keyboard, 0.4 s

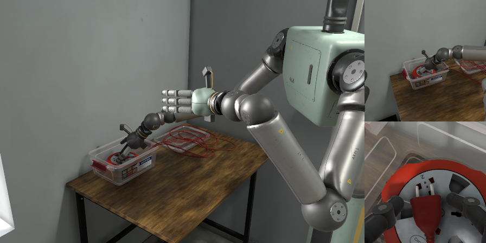R -264 771 1436, -64 77 6, 7 -2 100, 47, tips 0 -34 145, 23 95 136, 0 31 147, -23 95 136. L 24 340 1000, -50 22 84, 86 9 49, 126, tips 0 76 145, 23 -74 147, 0 -74 147, -23 -74 147. Camera 857, 1 38 92, 100 -3 0

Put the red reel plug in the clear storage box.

R> d9 r11 s1 z11 thumb 0 -7 0 index 0 3 -3 middle 0 7 0 ring 0 1 -1
